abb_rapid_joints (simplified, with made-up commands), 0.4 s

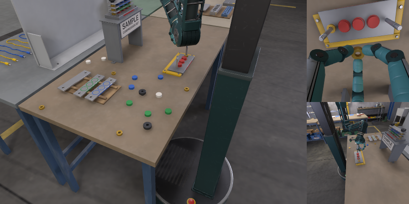R joints 49 -1 113 -40 -99 -112, 222 -273 930, 1 -1 -100, 62 79 0, 19, tips 0 -18 152, 15 9 152, -16 9 153. Torso joints 804. Base. Camera -155 763 1442, 35 -68 -65, -89 -45 -2
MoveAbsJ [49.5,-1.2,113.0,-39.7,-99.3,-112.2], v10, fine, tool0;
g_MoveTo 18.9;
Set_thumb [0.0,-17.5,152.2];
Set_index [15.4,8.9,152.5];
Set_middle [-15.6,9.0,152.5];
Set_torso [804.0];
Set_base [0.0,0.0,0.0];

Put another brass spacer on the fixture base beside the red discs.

MoveAbsJ [41.1,-11.2,125.3,-43.6,-110.9,-102.9], v300, fine, tool0;
g_MoveTo 4.2;
Set_thumb [0.0,-12.1,150.3];
Set_index [8.4,4.9,149.4];
Set_middle [-8.3,4.4,148.7];
